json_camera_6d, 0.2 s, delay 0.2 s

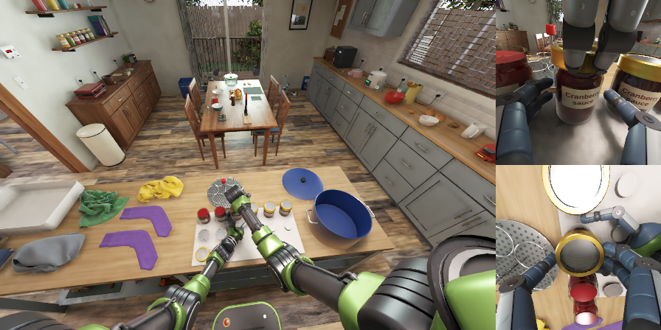R -68 243 955, 0 70 71, 13 70 -70, 65, tips 0 -40 145, 12 43 147, -12 42 147. L -66 299 987, 0 -62 78, 100 0 0, 76, tips 0 47 145, 12 -45 147, -12 -46 147. Base. Camera 1834, 0 -70 -71
{"right": {"position": [-0.068, 0.243, 0.955], "rotation": [0.992, -0.087, 0.090, 0.125, 0.705, -0.698], "gripper": 0.065, "thumb": [0.000, -0.040, 0.145], "index": [0.012, 0.043, 0.147], "middle": [-0.012, 0.042, 0.147]}, "left": {"position": [-0.066, 0.299, 0.987], "rotation": [-0.002, -0.784, -0.620, 1.000, -0.001, -0.002], "gripper": 0.076, "thumb": [0.000, 0.047, 0.145], "index": [0.012, -0.045, 0.147], "middle": [-0.012, -0.046, 0.147]}, "base": [0.000, 0.000, 0.000]}

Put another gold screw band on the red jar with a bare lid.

{"right": {"position": [-0.067, 0.244, 0.956], "rotation": [0.904, 0.307, -0.297, -0.427, 0.644, -0.635], "gripper": 0.049, "thumb": [0.000, -0.027, 0.144], "index": [0.012, 0.032, 0.146], "middle": [-0.012, 0.031, 0.146]}, "left": {"position": [-0.066, 0.294, 0.991], "rotation": [-0.003, -0.785, -0.620, 1.000, -0.008, 0.005], "gripper": 0.076, "thumb": [0.000, 0.048, 0.145], "index": [0.012, -0.046, 0.147], "middle": [-0.012, -0.047, 0.147]}, "base": [0.000, 0.000, 0.000]}
